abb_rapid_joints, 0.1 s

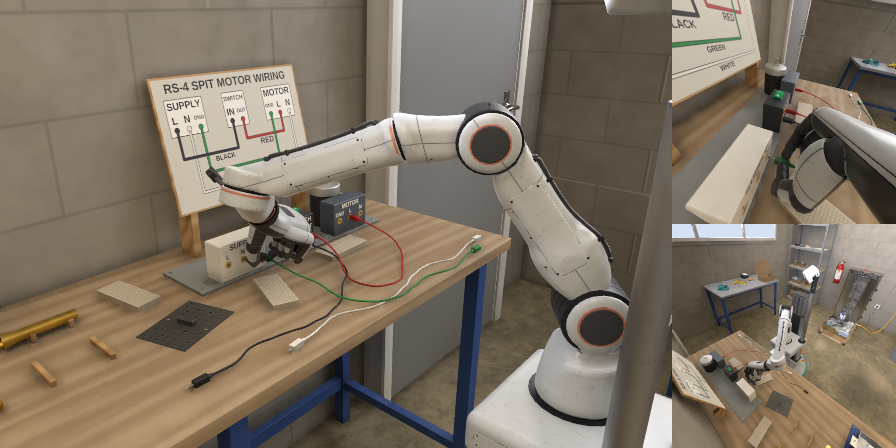R joints -35 28 81 -74 97 116, 676 209 886, 42 -1 -91, -2 -100 0, 0, tips 26 51 154, 26 80 157, 9 64 89, -14 61 79, -32 60 72. Torso joints 327. Base. Camera -216 930 1407, 64 -68 -36, -73 -68 -1
MoveAbsJ [-35.1,27.6,81.5,-73.6,97.4,116.4], vmax, fine, tool0;
g_MoveTo 0.0;
Set_thumb [25.6,51.2,154.2];
Set_index [25.8,79.9,156.8];
Set_middle [9.0,64.1,89.1];
Set_ring [-14.2,61.5,79.4];
Set_little [-31.6,59.9,72.0];
Set_torso [326.7];
Set_base [0.0,0.0,0.0];

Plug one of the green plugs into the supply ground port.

MoveAbsJ [-34.8,28.2,80.5,-73.6,97.3,116.1], vmax, fine, tool0;
Set_thumb [26.7,55.0,152.9];
Set_index [26.6,75.7,154.6];
Set_middle [9.0,64.2,89.1];
Set_ring [-14.4,61.7,79.1];
Set_little [-31.1,59.9,72.1];
